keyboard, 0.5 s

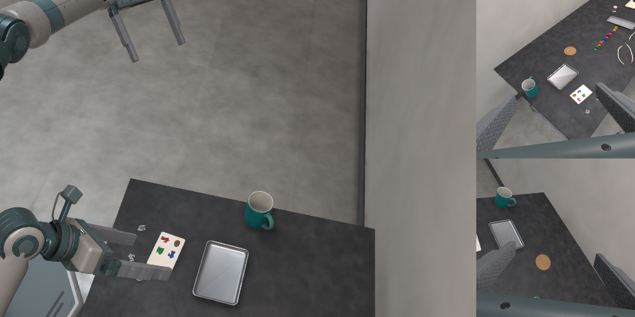R -54 962 537, 76 60 25, 55 -40 -73, 128. L -84 925 1109, 46 66 -60, -78 -2 -63, 128. Camera 1445, 10 77 64, 99 -13 0

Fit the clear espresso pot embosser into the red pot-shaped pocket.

R> r8 L> r8
